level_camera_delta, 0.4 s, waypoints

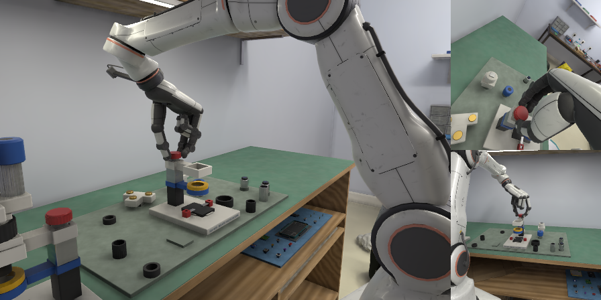R -133 182 831, -1 100 0, 71 0 70, 27, tips 21 42 177, 33 92 178, 9 89 177, -14 61 80, -31 59 72. Base. Camera 359, 0 21 98, 100 -1 0

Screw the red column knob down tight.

R500501500499530499502t500498500i500501500m500502500r500500500l501499500
